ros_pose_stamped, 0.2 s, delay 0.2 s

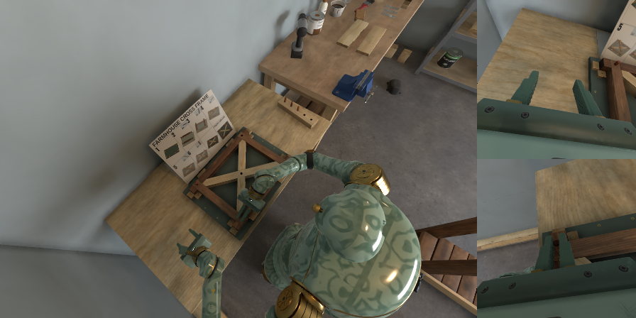R 397 105 942, 0 81 -58, 100 0 -1, 10. L 516 318 997, 82 0 -58, 0 -100 0, 60. Base. Camera 247 231 1912, 31 -32 -89, -79 -62 -5
right_pose: {position: {x: 0.3969, y: 0.1046, z: 0.9423}, orientation: {x: -0.631, y: -0.627, z: -0.323, w: 0.325}}
right_gripper: {position: 0.0103}
left_pose: {position: {x: 0.5161, y: 0.3180, z: 0.9968}, orientation: {x: -0.888, y: -0.002, z: -0.461, w: 0.001}}
left_gripper: {position: 0.0597}
base: {forward: 0.0000, left: 0.0000, turn_left: 0.000}

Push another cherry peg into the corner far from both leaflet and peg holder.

right_pose: {position: {x: 0.3966, y: 0.1041, z: 0.9117}, orientation: {x: -0.631, y: -0.626, z: -0.323, w: 0.324}}
right_gripper: {position: 0.0004}
left_pose: {position: {x: 0.5162, y: 0.3181, z: 0.9968}, orientation: {x: -0.888, y: -0.002, z: -0.461, w: 0.001}}
base: {forward: 0.0000, left: -0.0002, turn_left: 0.000}
